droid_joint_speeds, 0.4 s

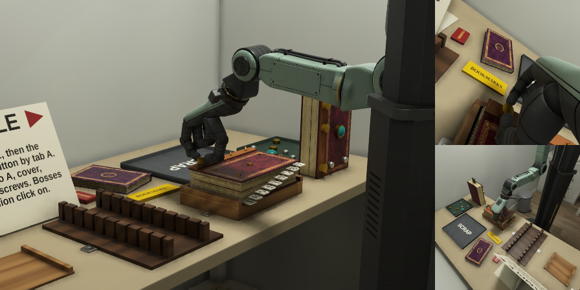R joints -37 -6 101 -2 -58 4, 436 289 91, -1 1 -100, 83 56 0, 7, tips 21 38 128, 24 73 130, 8 54 76, -13 51 67. Torso joints 825. Base. Camera -1068 545 535, 95 -18 -26, -18 -98 1

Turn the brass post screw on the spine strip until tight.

[-0.34, 0.04, -0.04, -0.81, -0.30, 1.43, 1.00, 0.000, 0.000, 0.000, 0.000, 0.000, 0.000, 0.000, 0.000, 0.000, 0.000, 0.000, 0.000, 0.000, 0.000, 0.000, 0.000]
